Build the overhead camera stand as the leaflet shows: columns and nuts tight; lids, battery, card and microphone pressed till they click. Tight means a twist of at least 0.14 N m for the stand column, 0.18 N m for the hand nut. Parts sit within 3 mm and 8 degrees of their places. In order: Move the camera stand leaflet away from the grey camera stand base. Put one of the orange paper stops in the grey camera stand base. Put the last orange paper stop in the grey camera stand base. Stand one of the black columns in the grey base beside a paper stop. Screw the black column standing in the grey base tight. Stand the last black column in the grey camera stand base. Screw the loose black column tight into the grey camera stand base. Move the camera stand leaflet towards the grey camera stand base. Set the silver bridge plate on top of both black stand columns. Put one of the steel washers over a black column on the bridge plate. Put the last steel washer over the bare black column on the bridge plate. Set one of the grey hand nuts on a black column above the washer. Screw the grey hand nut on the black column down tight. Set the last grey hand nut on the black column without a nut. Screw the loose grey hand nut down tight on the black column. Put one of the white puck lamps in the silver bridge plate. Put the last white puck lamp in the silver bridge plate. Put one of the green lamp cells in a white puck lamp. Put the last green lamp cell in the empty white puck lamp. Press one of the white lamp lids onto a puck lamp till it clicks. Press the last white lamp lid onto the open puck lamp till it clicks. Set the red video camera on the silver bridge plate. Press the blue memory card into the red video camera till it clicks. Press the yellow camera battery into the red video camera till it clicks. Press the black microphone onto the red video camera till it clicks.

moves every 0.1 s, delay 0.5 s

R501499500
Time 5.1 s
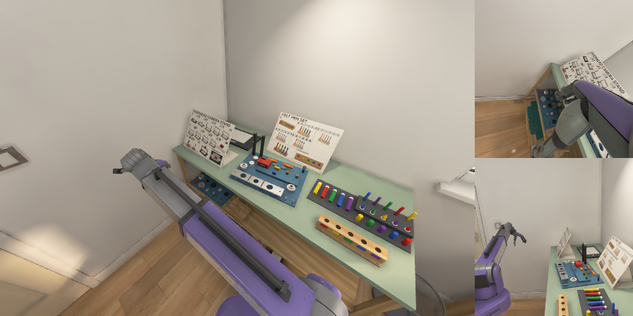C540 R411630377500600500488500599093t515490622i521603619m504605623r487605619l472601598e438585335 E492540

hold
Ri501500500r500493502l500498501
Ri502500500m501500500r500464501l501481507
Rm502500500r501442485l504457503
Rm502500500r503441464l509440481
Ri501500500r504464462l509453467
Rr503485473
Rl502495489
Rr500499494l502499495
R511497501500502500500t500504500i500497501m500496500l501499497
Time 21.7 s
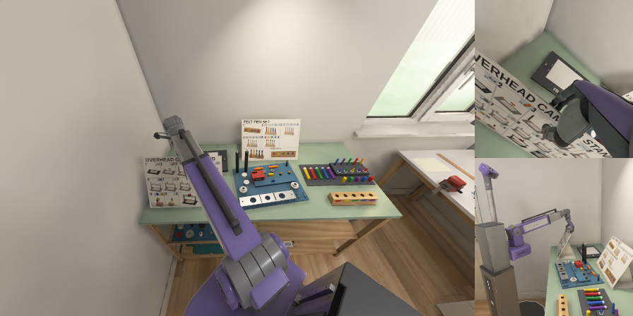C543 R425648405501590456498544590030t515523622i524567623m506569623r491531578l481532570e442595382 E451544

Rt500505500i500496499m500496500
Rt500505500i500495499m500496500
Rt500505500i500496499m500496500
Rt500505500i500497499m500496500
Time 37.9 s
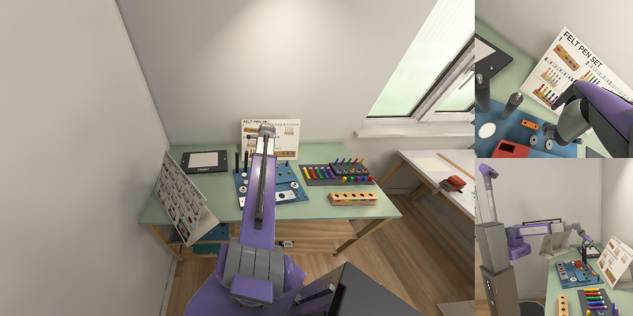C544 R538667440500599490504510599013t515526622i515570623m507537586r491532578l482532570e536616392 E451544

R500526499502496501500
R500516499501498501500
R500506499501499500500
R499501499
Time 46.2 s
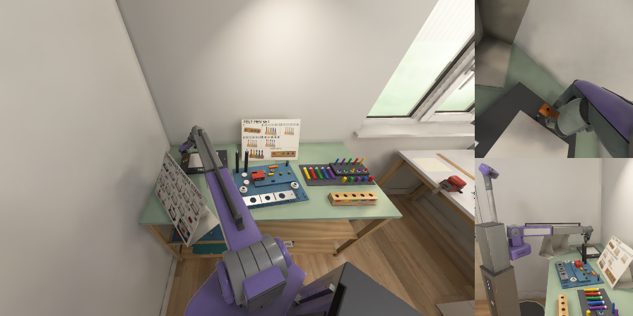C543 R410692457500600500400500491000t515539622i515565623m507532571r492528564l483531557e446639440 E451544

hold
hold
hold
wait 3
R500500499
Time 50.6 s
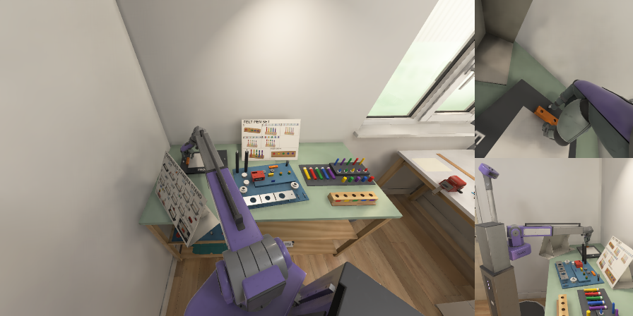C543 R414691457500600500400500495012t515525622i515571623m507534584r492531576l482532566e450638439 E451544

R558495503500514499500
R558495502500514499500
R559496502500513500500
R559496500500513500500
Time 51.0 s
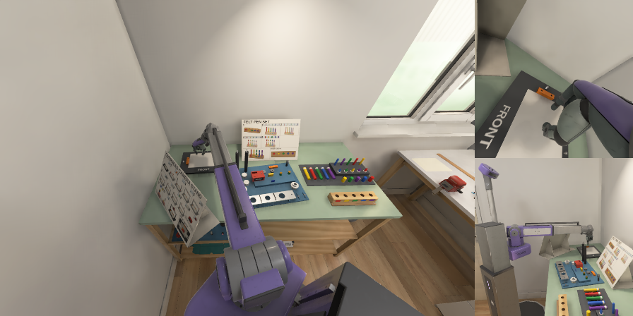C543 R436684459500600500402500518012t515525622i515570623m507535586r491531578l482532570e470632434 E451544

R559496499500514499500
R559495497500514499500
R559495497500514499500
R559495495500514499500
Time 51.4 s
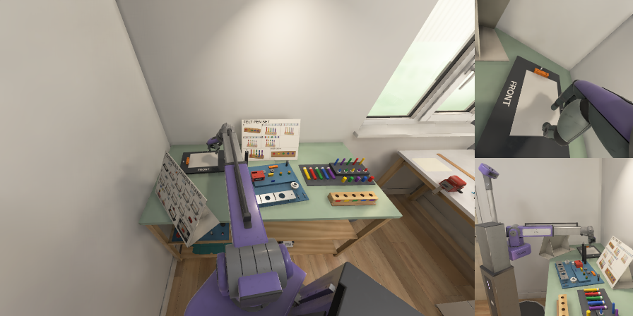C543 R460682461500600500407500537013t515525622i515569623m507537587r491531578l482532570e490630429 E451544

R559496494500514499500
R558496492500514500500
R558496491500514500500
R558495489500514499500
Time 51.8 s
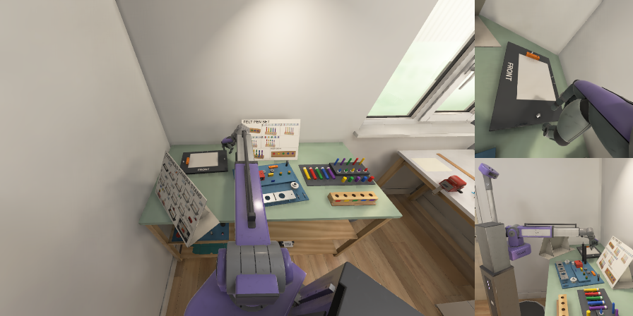C544 R489684460500600500416500554013t515525622i515569623m507537587r491531578l482532570e514633423 E451544

R557496488500514499500
R557497487500514499500
R557498487500514499500
R556499486500514499500
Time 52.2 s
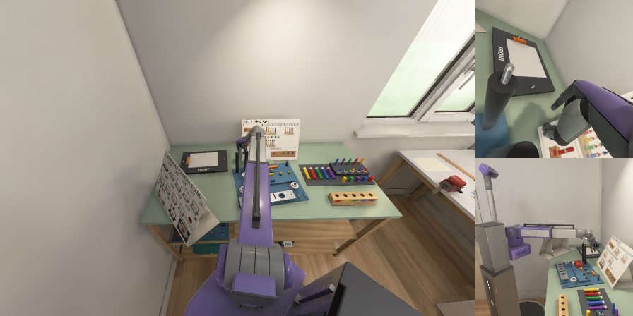C544 R513683458499600500429500570013t515525622i515569623m507537587r491531578l482532570e533631416 E451544

R556502487500515500500
R555509487500516499500
R550518488499517499500
R533530492500516499500
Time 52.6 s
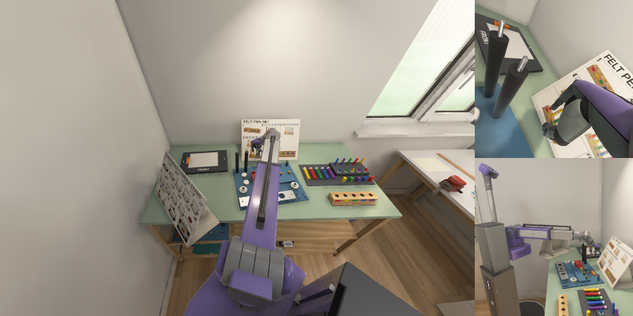C544 R537681453499600500444500583013t515525622i515569623m507537587r491531578l482532570e549630408 E451544

R515538496500513499500
R503534498500509499500
R499526499500506499500
R499513500
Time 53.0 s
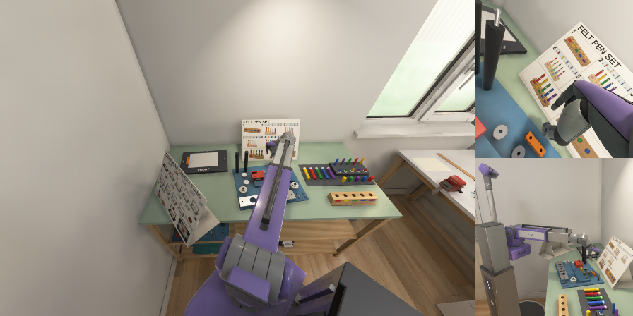C544 R561683448499600500463499593013t515525622i515569623m507537587r491531578l482532570e565631400 E451544

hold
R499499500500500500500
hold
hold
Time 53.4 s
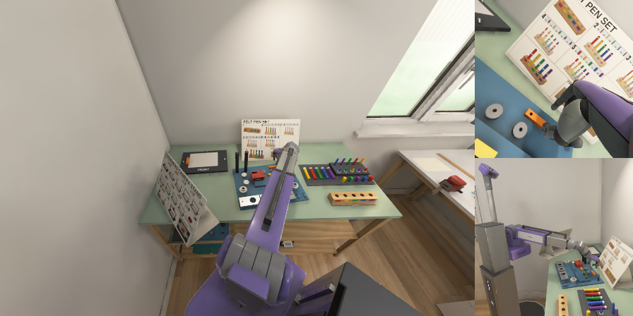C544 R570696445499600500481500598013t515525622i515569623m507537587r491531578l482532570e568642396 E451544

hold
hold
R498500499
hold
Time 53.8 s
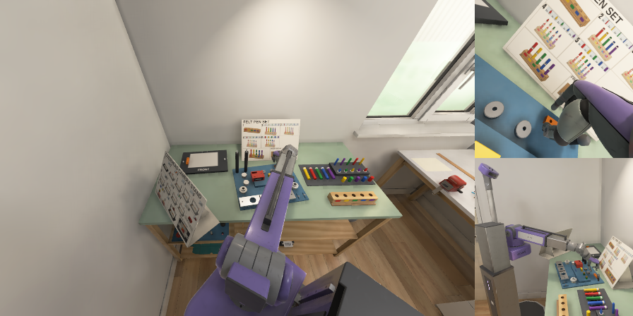C544 R570700445500600500484500599013t515525622i515569623m507537587r491531578l482532570e567645396 E451544

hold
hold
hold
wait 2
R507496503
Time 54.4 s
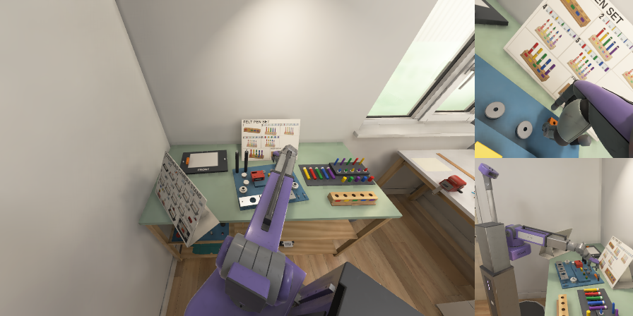C544 R569700445500600500484500599013t515525622i515569623m507537587r491531578l482532570e567646396 E451544

R515493505500499500500
R520493506
R520497506500499500500
R514503504
R508506502500499500500
R503505500
hold
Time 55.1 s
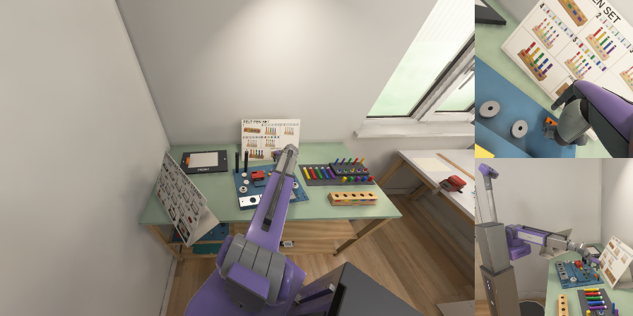C544 R572699447500600500483500599013t515525622i515569623m507537587r491531578l482532570e570645397 E451544

hold
hold
R499507500
R499515500
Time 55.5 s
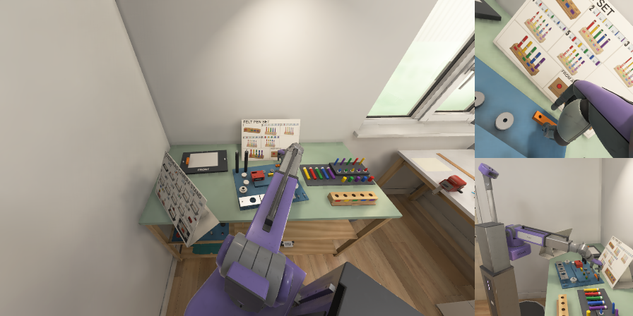C544 R578699448500600500482500598013t515525622i515569623m507537587r491531578l482532570e576645400 E451544

R499517500
R499513500
R499508499
hold
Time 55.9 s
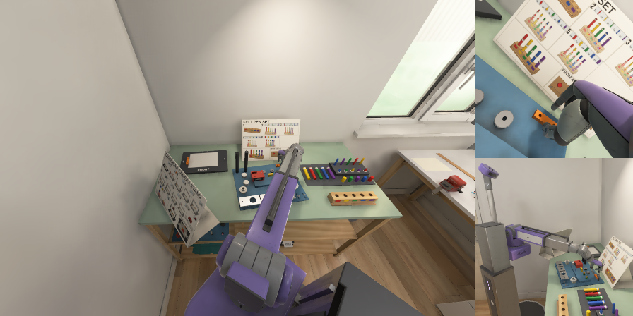C544 R579700448500600500482500598013t515525622i515569623m507537587r491531578l482532570e576646400 E451544

hold
hold
Rt500503500i500498500
Rt500505500i500497500
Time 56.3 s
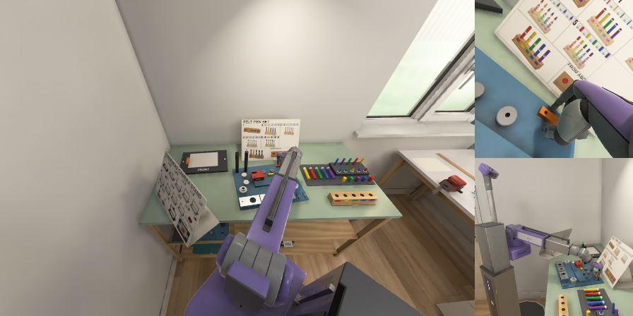C544 R579707449500600500482500598013t515525622i515569623m507537587r491531578l482532570e576651400 E451544

R500499500i500496500
Rt500504500i501496499
Rt500504500i501495499
Rt500504500i500498500
Rt500504500i500502501
Rt500504500i500502500
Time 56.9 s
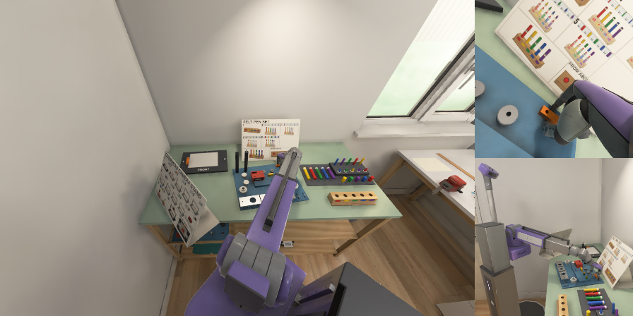C544 R579707448500600500482500598010t515528622i515568623m507537587r491531578l482532570e576652400 E451544

Rt500504500i500498500
Rt500504500i500498500
Rt500502499i500501500
Rt501508497i501495499m500499498r500499497l501500499
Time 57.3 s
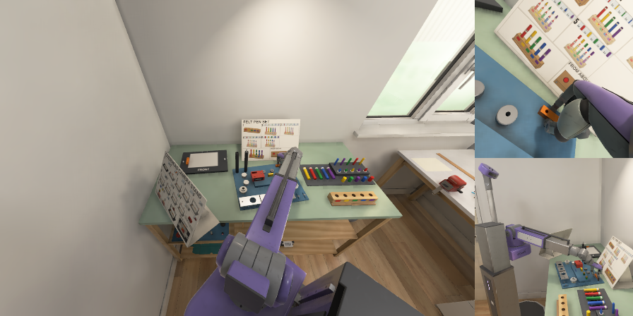C544 R579707448500600500482500598002t515533622i516563622m507537587r491531578l482532570e576652400 E451544

Rt501513494i502487497m500498496r500499496l501499496
Rt501514494i502485496m500498496r500499496l502499496
Ri502485496m500498496r500499496l502499496
Rm500498496r500499496l502500496
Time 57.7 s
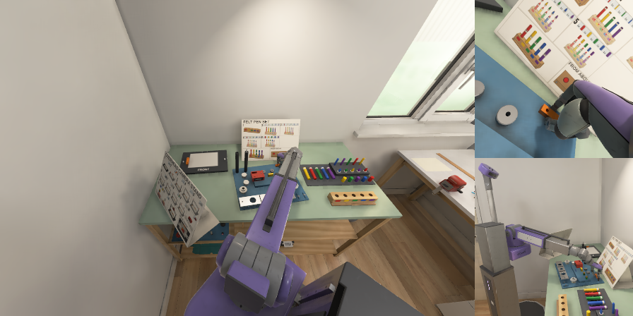C544 R579707448500600500482500598000t515536622i516565623m507537587r491531578l482532570e576652400 E451544

Rm500498496r500499496l501499496
Rm500499496r500499496l501499496
Rm500499496r500499496l500500497
R499498500m500499496r500499496
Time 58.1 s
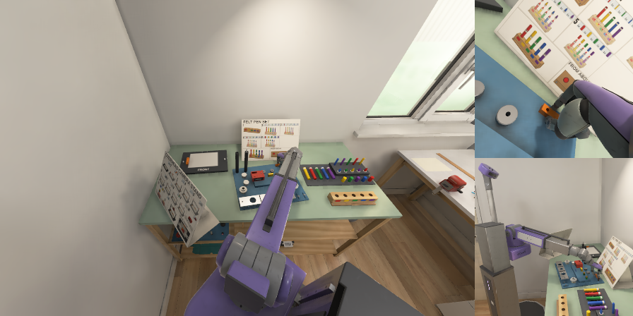C544 R579707448500600500482500598000t515538621i516564622m507535583r492530575l483531566e576652400 E451544

R495492501m500499496r500499496l500501498
R489485503m500499496r500500496
R477479507
R466476511m500500497r500500497l500500499
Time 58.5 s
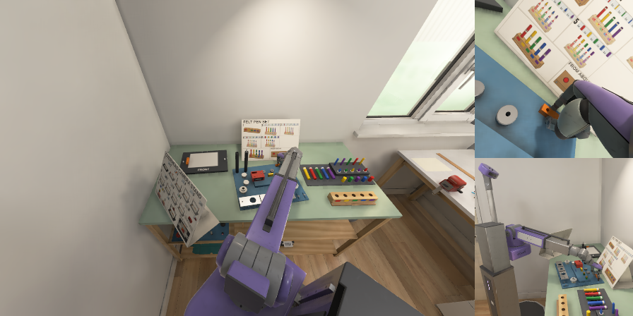C544 R579707448500600500482500598000t515538621i516564622m507533579r492529571l484530561e576652400 E451544

R457473515
R455471517
R455470519m500500498r500501498
R456469519
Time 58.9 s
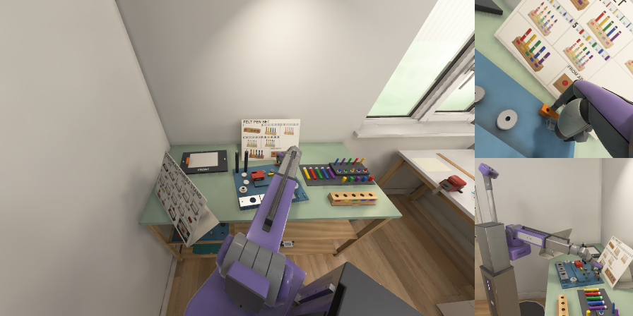C544 R577704449500600500482500598000t515538621i516564622m507532574r492528567l483531558e574649401 E451544

R454469519
R454471518
R452474518
R450478517
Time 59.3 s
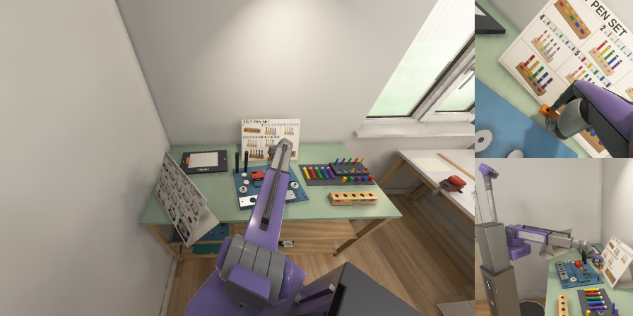C544 R561694455500600500482500598000t515538621i516564622m507532571r492528565l483531557e561640405 E451544

R447482515
R446485513
R446487512
R445489512
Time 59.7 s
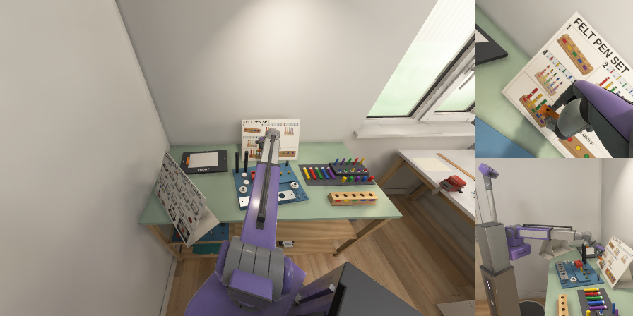C544 R543682463500600500482500598000t515538621i516564622m507532570r492529564l483531556e546630412 E451544

R445491511
R445493510
R444494509
R444496509
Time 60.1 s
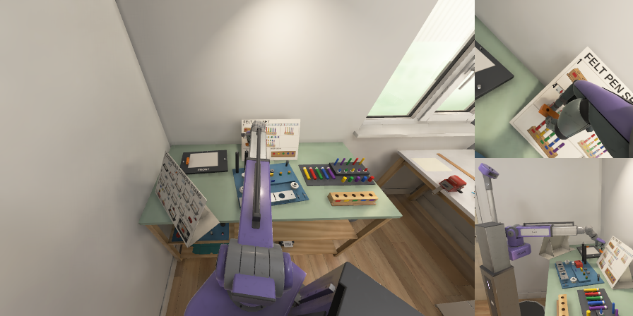C544 R522674470500600499482501598000t515538621i516564622m507532570r492529564l483531556e528624418 E451544

R444497508
R443499508
R444501508
R444504508500501500500
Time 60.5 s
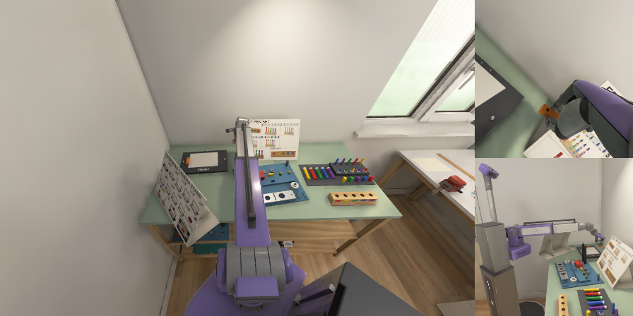C544 R500671475500600499482501598000t515538621i516564622m507532570r492529564l483531556e509621423 E451544

R444508507
R446514506501502500500
R454524505501503501500
R461534503500504501500
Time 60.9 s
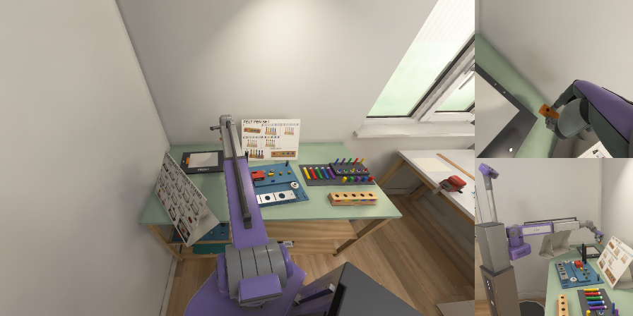C543 R472666479500600500482500598000t515538621i516564622m507532570r492529564l483531556e484616428 E451544

R472539501500504500500
R481540500501504500500
R488532499501504501500
R493522499
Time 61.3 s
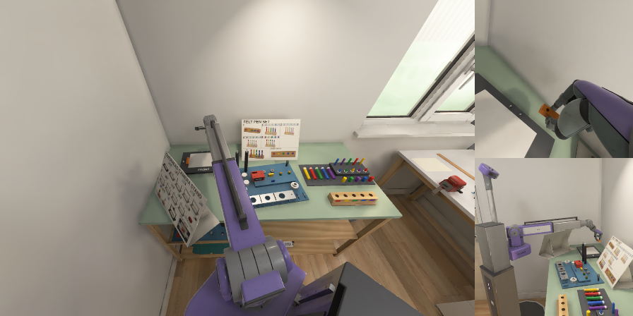C543 R449670483501600500484500599000t515538621i516564622m507532570r492529564l483531556e464619432 E451544

R497511499500501500500
hold
hold
hold
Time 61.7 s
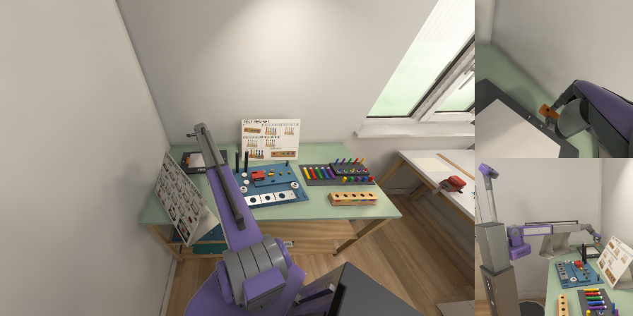C543 R436685484500600500489500599000t515538621i516564622m507532570r492529564l483531556e452633433 E451544

Rt503513495
hold
R502498499
hold
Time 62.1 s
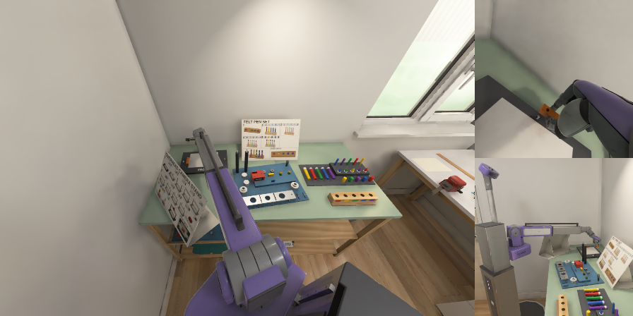C543 R434691484500600500492500600000t515538621i516564622m507532570r492529564l483531556e449638433 E451544

hold
hold
hold
hold
hold
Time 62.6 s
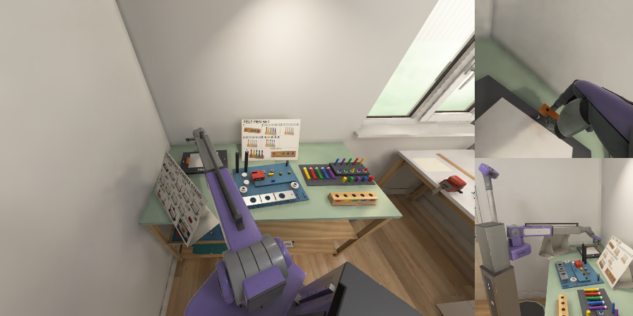C543 R435691484500600500492500600000t516538621i516564622m507532570r492529564l483531556e449638433 E451544

R501500499
R501502498501499500500
R501504498
R501505499501499500500t501513495
R501505499501499501500
R501505499501498501500
R501505499
R501505499502499500500
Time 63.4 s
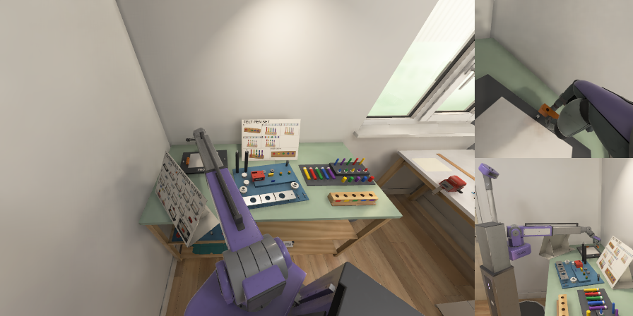C543 R435692484500600500491500600000t516538621i516564622m507532570r492529564l483531556e450639433 E451544

R501504499502499500500
R501504498
R501505499500499500500
R500505499
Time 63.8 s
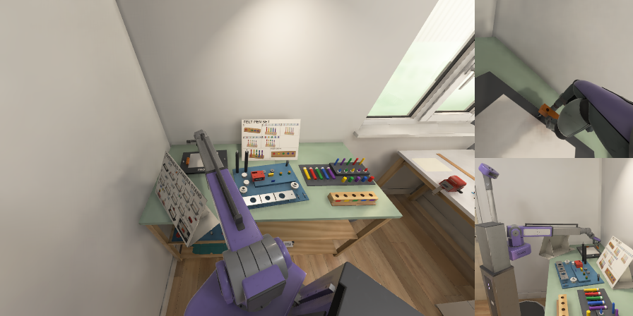C543 R435694484499600501489498599000t516538621i516564622m507532570r492529564l483531556e451641432 E451544

R500505499
R500505499
R501505499
R501505499
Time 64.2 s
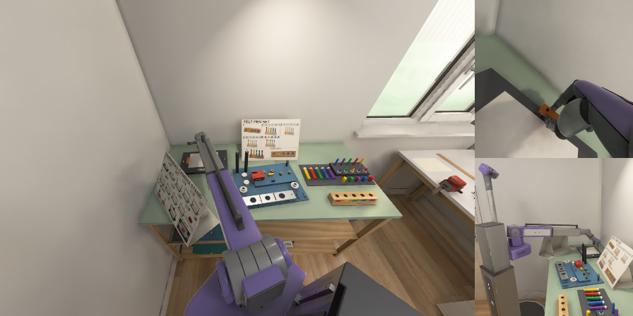C543 R435697484499600503488497599000t516538621i516564622m507532570r492529564l483531556e451644432 E451544

hold
hold
Rt501511496i502487497
Rt500505498i501494499
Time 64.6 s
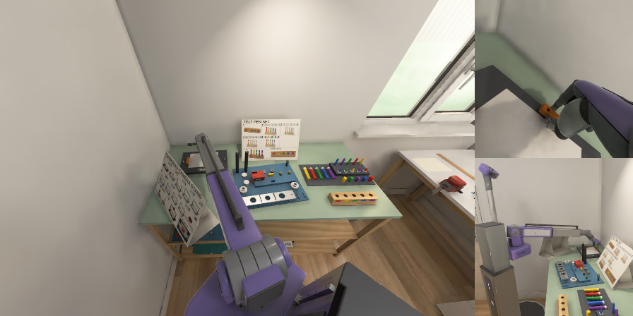C543 R435699484499600503487497599000t516538621i516564622m507532570r492529564l483531556e451646432 E451544

Rt500499500i500499500r500500501
Ri500501500r500500501
Rt500499500r500500499
Rt500499500r500500499
Rt500498500i500501500
Rt500493500i500506500m500500503r500500502l500500502
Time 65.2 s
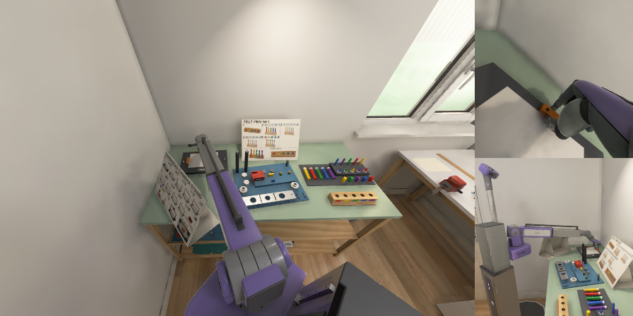C543 R435700484499600503487497599000t516537621i516565623m507532570r492529564l483531556e451647432 E451544

Rt500487500i500512500r499500503l500499505
Rt499488500i499509500m500502510r499501509l500501507
Rt499490500m500501507l500500507
Rt500494500i499500500m499503509r500502506l500502508
Rt500495501i500498500m500501503r500501503
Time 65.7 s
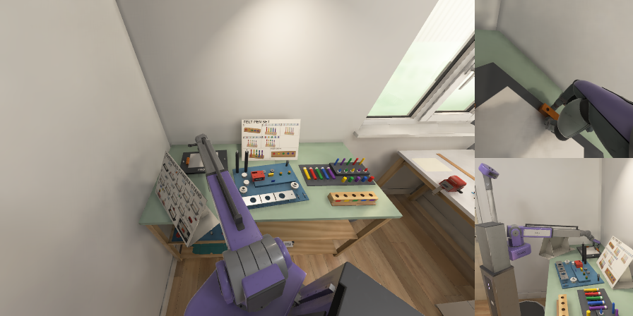C543 R435701484499600503487497599000t516535621i516567623m507532570r493529565l483531557e451647432 E451544

R501488499m500501503r500501503l500502505
R502473498t500498501i500497500m500501503l500501502
R509460493t500502500l500500502
R519455485m500501503
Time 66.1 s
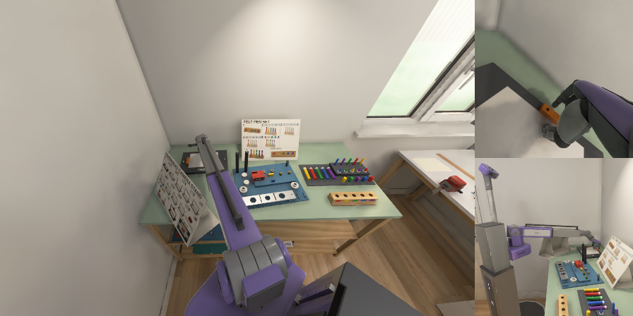C543 R435700484499600503487497599018t515522621i515577623m507533579r492530574l483531564e451647432 E451544

R530456478m500501503
R536461473499499500500t500502500
R539467470t500501500
R541471469
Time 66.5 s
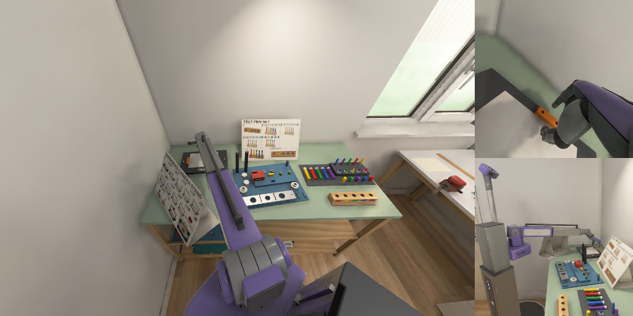C543 R436694483499600503487497599021t515519622i515574623m507535583r492531578l482532569e452643431 E451544

R542472469
R543473469
R542473469499500500500
R543474468
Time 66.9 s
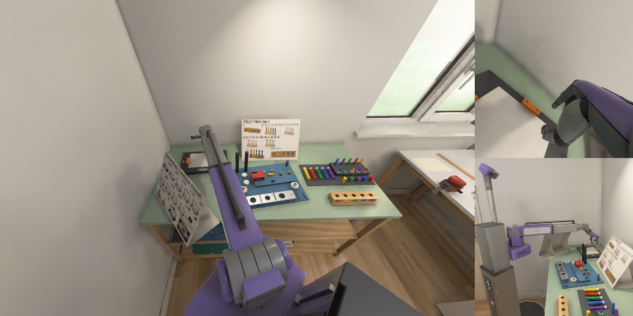C543 R447677474499600503487497599019t515521622i515574623m507536586r492531578l482532570e461628423 E451544

R542474469498499499500
R542474468
R542474469
R542474469
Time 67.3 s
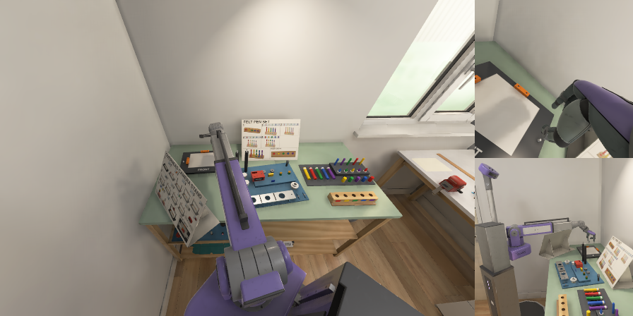C543 R464666462499600503486497599018t515521622i515574623m507536587r492531578l482532570e476618410 E451544

R541477470
R537481473
R527493480
R514507490
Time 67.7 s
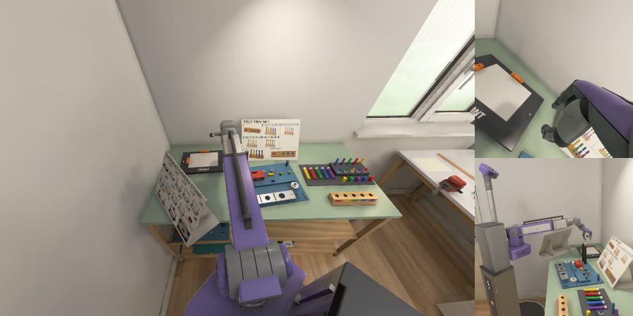C543 R481655449500600501486499599018t515521622i515574623m507536587r492531578l482532570e491609398 E451544

R504512497498500500500
hold
hold
hold
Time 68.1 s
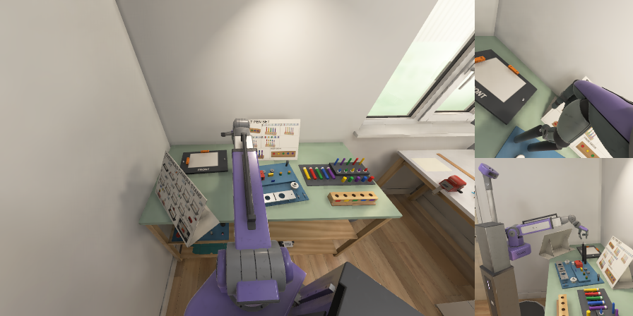C544 R502651436500600501485499599018t515521622i515574623m507536587r492531578l482532570e509605385 E451544

hold
hold
R500500500
hold
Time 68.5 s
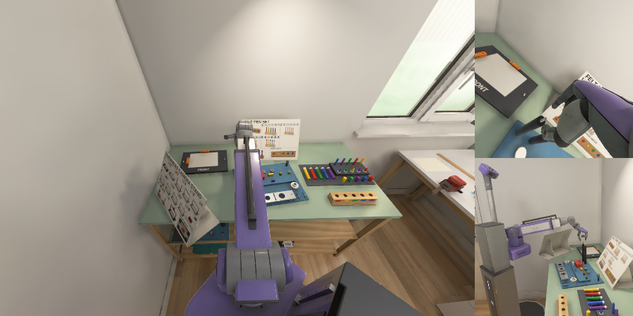C544 R504654435499600500485500599018t515521622i515574623m507536587r492531578l482532570e512607383 E451544

hold
R500508499
R500516499
R501522499
R501523499
R500519499
R500514499
R500507500
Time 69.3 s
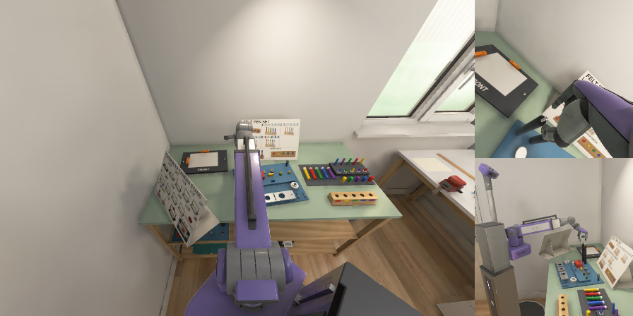C544 R504656435500600500485500599018t515521622i515574623m507536587r492531578l482532570e512608383 E451544

hold
R500500500
hold
hold
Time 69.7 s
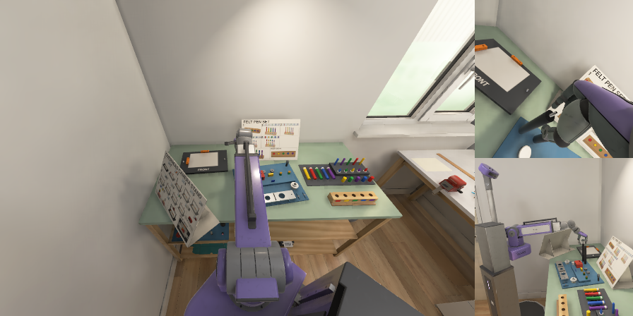C544 R504665435499600500485500599018t515521622i515574623m507536587r492531578l482532570e512616383 E451544

Rt500503500i500498500
Rt500505500i500497500
Rt500505500i500497500
Rt500505500i500498500
Rt500504500i500497500
Rt500504500
Rt500504500i500497500
